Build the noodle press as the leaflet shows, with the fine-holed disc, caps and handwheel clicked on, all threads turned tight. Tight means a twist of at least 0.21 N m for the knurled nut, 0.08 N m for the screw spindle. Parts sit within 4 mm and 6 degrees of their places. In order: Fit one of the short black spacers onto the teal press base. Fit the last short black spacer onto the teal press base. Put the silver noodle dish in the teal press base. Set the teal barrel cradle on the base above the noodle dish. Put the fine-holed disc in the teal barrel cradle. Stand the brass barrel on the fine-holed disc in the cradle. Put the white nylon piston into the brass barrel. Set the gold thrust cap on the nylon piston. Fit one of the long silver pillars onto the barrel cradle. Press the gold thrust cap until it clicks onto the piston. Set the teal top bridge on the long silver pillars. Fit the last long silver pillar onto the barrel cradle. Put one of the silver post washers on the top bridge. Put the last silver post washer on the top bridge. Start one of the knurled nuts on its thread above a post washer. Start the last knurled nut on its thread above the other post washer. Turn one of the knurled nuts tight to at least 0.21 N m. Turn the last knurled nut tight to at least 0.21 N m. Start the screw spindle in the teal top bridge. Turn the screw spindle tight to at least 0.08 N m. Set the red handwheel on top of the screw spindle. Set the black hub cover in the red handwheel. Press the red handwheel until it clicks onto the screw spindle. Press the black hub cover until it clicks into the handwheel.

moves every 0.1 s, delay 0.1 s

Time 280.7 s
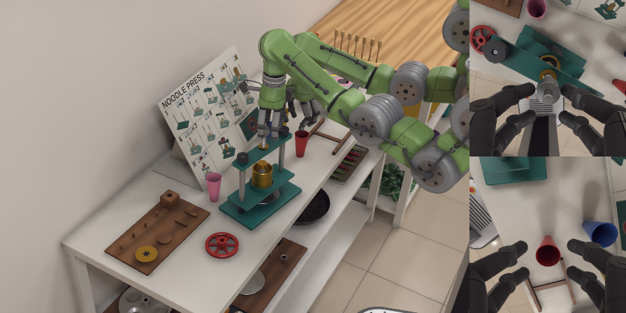C539 R550771631500600500432500574045t518469646i518531647m482531647r482469647e619717596 L525743580500600500516500599029t518522646i518477647m482478646r482522646e580699527

L499499507501443500500
L497499506501443500500
L495499504500443500500
L494499503500443500500e492501507
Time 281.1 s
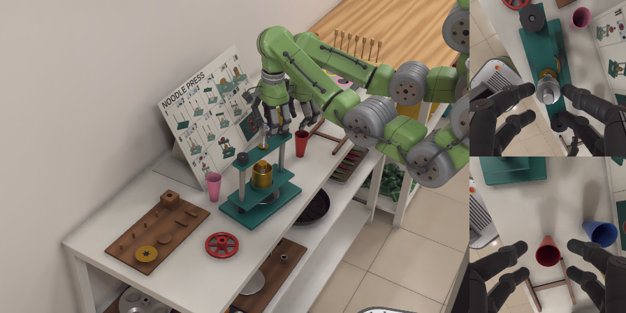C539 R550771631500600500432500574045t518469646i518531647m482531647r482469647e618717596 L525743583500600500439500579030t518523646i518477647m482478646r482522646e578702531

Re499499501 L493499502500443500500e492501505
L493499501500443500500
L492499499501443500500e493500503
L492499497501443501500
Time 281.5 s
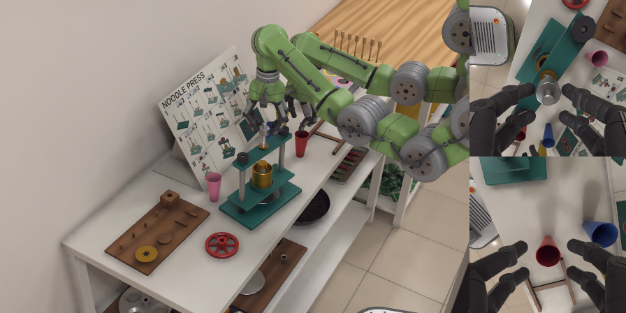C539 R550771631500600500432500573045t518469646i518531647m482531647r482469647e619716596 L522743585500600500400500508030t518523646i518477647m482478646r482522646e575704533

L493499495500443500500
L495499494500443500500e493501500
L495499492500443500500e495499497
L496499491500443500500e497499496
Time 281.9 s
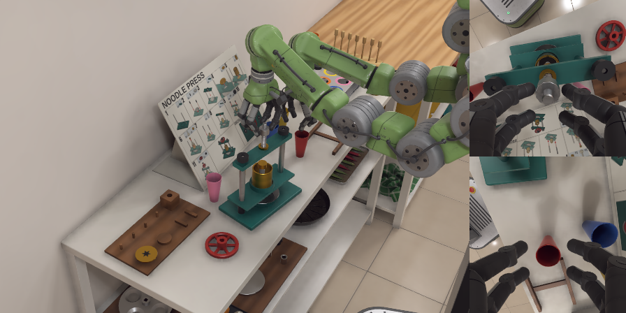C539 R550771631500600500432500573045t518469646i518531647m482531647r482469647e619716596 L518743584500600500426500433030t518523646i518477647m482478646r482522646e572704533

L498499490500443500500
L500499490500442500500
L502500490500442500500
L503499490500443500500
